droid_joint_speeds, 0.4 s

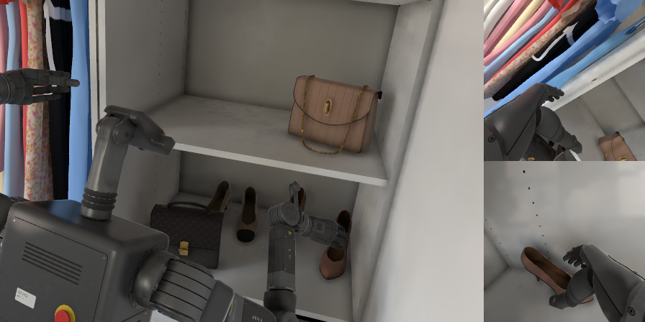R joints 62 25 -16 100 -15 -92 97, 705 -372 121, 74 -2 -67, 12 -98 17, 79, tips 15 -1 124, 21 94 126, 4 94 125, -13 95 121, -27 92 108. L joints 71 136 50 122 -57 77 -27, 217 169 564, 82 -57 -3, -57 -82 9, 96, tips 15 12 123, 21 -106 124, 4 -106 125, -13 -107 122, -28 -104 102. Torso joints 88. Camera -455 -548 754, 86 37 -35, 42 -90 10

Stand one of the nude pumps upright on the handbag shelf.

[0.08, -0.06, -0.05, -0.35, -0.20, 0.18, 0.23, 0.17, 0.000, 0.000, 0.000, 0.000, 0.000, 0.000, 0.000, 0.000, 0.000, 0.000, 0.000, 0.000, 0.000, 0.000, 0.000, 0.00, 0.00, 0.00, 0.00, 0.00, 0.00, 0.00, 0.00, 0.000, 0.000, 0.000, 0.000, 0.000, 0.000, 0.000, 0.000, 0.000, 0.000, 0.000, 0.000, 0.000, 0.000, 0.000, -0.001]
